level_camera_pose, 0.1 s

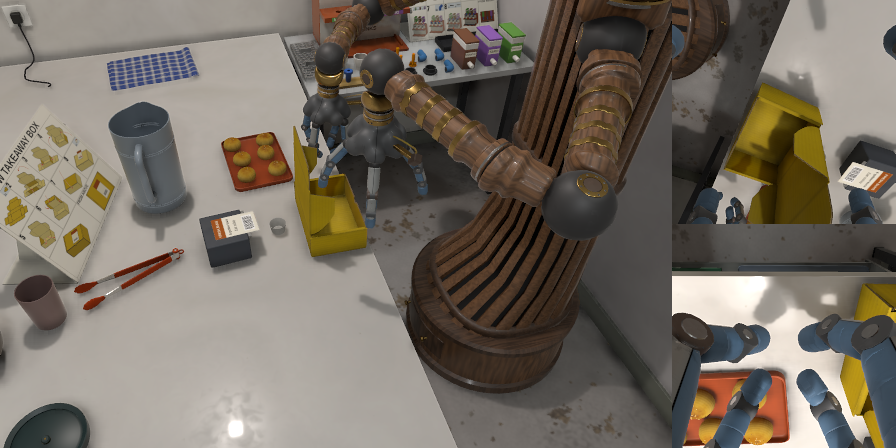R -38 978 1340, -7 100 -2, -50 -5 -87, 40, tips 0 -30 178, 30 0 178, 0 30 178, -29 0 178. L 77 790 943, -2 100 6, -9 5 -99, 195, tips 0 109 179, 110 0 179, 0 -110 179, -110 0 179. Base. Camera 1836, 0 69 72, 100 0 0
R491745585493600498450495413040t500500500i500500500m500500500r500500500 L519697486498600506491505401195t500500500i500500500m500500500r500500500 B500500500

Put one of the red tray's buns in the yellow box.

R485746586493600498450495413047t500496501i504500500m500504500r495500500 L520697486
